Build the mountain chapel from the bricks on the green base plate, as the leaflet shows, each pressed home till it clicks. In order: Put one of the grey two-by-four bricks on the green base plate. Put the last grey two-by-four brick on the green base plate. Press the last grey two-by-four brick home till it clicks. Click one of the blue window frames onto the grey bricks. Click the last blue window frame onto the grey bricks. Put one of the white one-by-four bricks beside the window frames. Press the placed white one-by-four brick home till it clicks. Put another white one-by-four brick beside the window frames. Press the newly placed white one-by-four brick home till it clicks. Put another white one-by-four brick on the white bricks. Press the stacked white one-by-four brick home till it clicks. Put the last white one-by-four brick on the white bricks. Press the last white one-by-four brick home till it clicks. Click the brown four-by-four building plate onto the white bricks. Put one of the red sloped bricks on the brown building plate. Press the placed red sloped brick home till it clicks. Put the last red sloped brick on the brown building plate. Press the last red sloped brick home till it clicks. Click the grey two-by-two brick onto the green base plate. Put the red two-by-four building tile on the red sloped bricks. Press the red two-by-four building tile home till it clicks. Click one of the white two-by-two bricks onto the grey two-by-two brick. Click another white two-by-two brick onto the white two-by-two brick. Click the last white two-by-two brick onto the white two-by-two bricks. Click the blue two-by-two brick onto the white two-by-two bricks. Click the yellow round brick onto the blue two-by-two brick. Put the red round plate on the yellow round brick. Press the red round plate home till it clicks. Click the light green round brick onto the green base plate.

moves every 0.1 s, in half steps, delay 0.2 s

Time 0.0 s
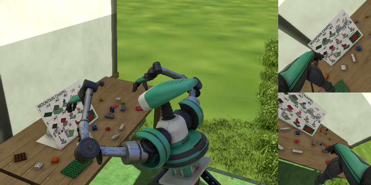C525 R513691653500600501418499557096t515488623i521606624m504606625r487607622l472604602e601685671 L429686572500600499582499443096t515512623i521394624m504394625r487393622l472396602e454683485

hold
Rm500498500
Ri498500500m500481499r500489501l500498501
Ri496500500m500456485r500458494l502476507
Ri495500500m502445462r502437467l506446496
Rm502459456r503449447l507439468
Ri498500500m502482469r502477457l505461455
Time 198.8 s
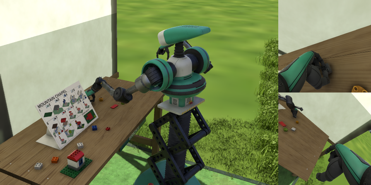C525 R558675793498600501407498536049t515503624i515591625m507544574r490540566l478539559e640679757 L412751725501600509600499501008t517470607i518437608m506456574r490460566l479461560e483695648

Lt500493497i501508497m500500497r500500497l501500497
L499496497m500500497r500500497l501499498
L499472497t500493497m500500497l501499498
L499440497500502500500m500500497r500500497l500500498e484492483
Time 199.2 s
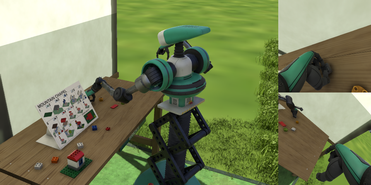C525 R558675793498600501407498536049t515503624i515591625m507544574r490540566l478539559e640679757 L412752725501600509600499501008t518469606i518438607m506456571r490460563l479461557e483695648

L505402494500506500500
L512382484498508499500m500500497r500499497l500500498
L524374469498510499500
L534380452498512499500m500500497l500499498
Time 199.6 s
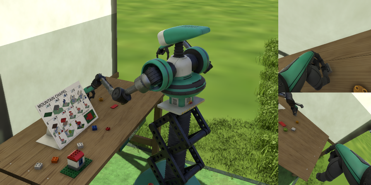C525 R558675793498600501407498536049t515503624i515591625m507544574r490540566l478539559e640679757 L412741724501600509600499499007t518469606i518438608m506456567r490460560l479460554e480694645

L547394429498514499500m500499498r499499498
L559412415498514499500
L570438400496514498500e496512403
L574460391496516500500m500500499r500498499l500499499e505510392
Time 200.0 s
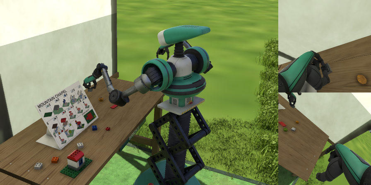C525 R558675793498600501407498536049t515503624i515591625m507544574r490540566l478539559e640679757 L419717715501600508600500491007t518469606i518438608m506456564r490459557l479459552e476695634

L575478385496516500500e517510382
L572490382496516498500e529504374
L560498376495516497500
L543500370496518498500
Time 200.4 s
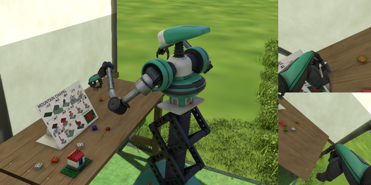C525 R558675793498600501407498536049t515503624i515591625m507544574r490540566l478539559e640679757 L433707693501600507598500481008t518469606i518438608m506455563r490457556l478458551e478697612

L523500365496518498500e568484366
L508498362496518500500e589494388
L491498362496516500500
L477500363496516500500
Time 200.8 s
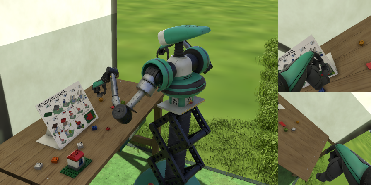C525 R558675793498600501407498536049t515503624i515591625m507544574r490540566l478539559e640679757 L442707667502600505595499470008t518469606i518438608m506455563r490457556l478458551e488695584

L466500362496516500500
L458500365495514502500
L450500368496514503500
L445502369497514501500
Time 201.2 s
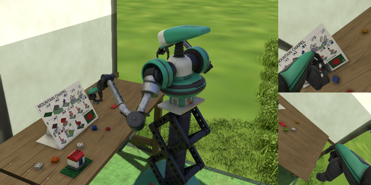C525 R558675793498600501407498536049t515503624i515591625m507544574r490540566l478539559e640679757 L439707643503600503592499460008t518469606i518438608m506455563r490457556l478458551e508697571

L441500374497512501500
L438500379497512501500
L440500389497510501500
L445500403497508501500
